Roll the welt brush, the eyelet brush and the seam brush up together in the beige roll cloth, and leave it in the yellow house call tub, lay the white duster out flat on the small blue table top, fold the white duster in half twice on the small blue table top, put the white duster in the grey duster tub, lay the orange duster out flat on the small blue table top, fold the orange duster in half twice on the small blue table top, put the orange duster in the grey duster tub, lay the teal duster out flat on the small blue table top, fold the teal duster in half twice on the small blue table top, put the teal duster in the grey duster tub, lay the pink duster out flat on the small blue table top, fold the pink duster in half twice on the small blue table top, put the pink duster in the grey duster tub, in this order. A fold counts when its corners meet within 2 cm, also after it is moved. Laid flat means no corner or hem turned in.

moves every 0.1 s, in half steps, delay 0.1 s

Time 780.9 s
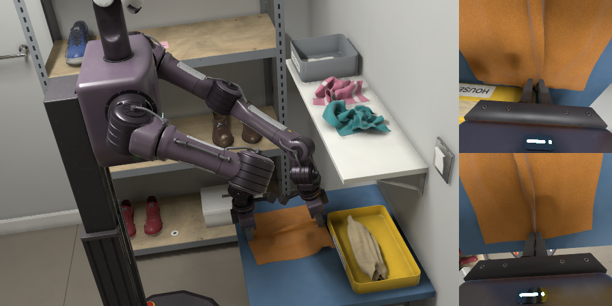C534 R491798566507600501511501401002e496686505 L549798578524597503488500599011e478697617

L494506503500500500494
hold
L494504503
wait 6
L494506503
hold
L494504503
hold
hold
hold
hold
hold
L494506503
hold
L494504503
hold
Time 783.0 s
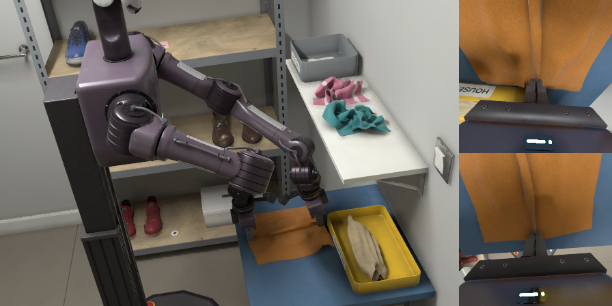C534 R491798566507600501511501401002e496686505 L549797578525597503488500599003e478697617

hold
hold
hold
hold
L494506503
hold
L494504503
hold
hold
hold
hold
hold
L494506503
hold
L494504503
hold
hold
hold
hold
L494506503
hold
L494504503
hold
hold
hold
hold
L494506503
hold
L494504503
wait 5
R490486501 L490488503502502498500
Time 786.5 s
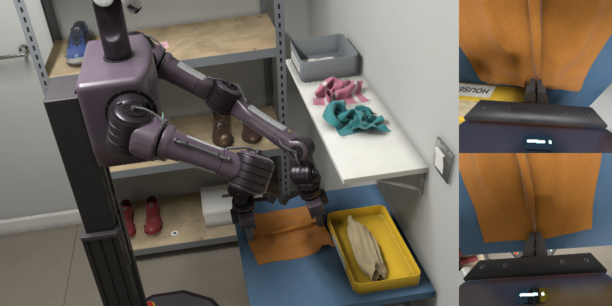C534 R491798566507600501511501401002e496686505 L549797578525597503488500599003e478697618

R484466502498498500500 L481470504502502496500
R479450506 L477450505
R475442509 L473440505500500498500
R471438511 L473436507
R472436515 L473436509
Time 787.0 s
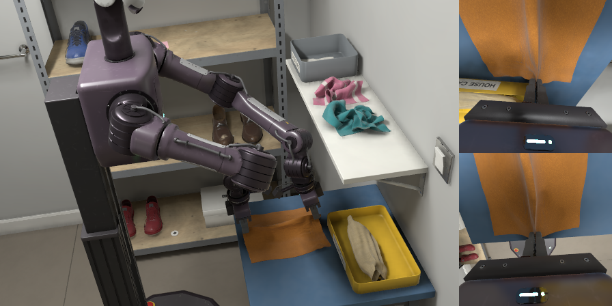C534 R486787567507600501512500401002e498681504 L544787578527596504488499599003e480696633

R474438519 L474438513e505484539
R477444525 L478442518500500500500e506482535
R480452534e513472540 L481452524e502486534
R483458540e516458554 L484460532500500502500
R482464548e513460564 L487464545500500504500
